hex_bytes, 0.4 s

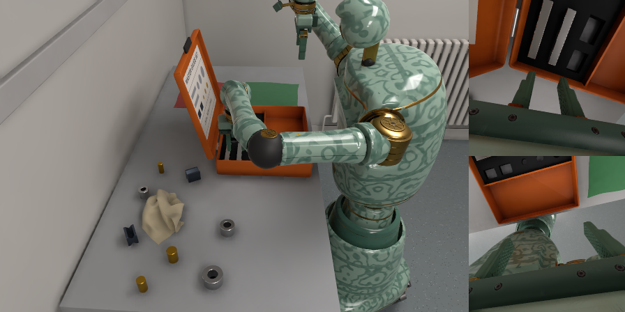R 211 495 1193, 0 100 0, 8 0 100, 110. L -12 745 983, -1 100 8, 100 1 4, 36. Base. Camera 861, -2 62 78, 100 2 0

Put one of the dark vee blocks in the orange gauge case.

80080080080080080000052E71270583892B6639A1800800800
